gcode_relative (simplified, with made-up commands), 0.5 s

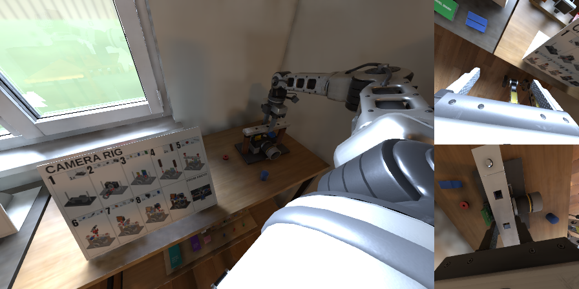R 387 -606 151, 1 4 -100, -94 35 1, 36. L 392 281 338, 15 0 -99, 0 -100 0, 110. Base. Head -40 41. Camera 104 -54 538, 58 -48 -66, -64 -76 0

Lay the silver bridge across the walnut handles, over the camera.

T1 G91 G1 X0.8 Y-0.2 Z-3.3 A-0.2 B0.0 C-0.2 S29.3
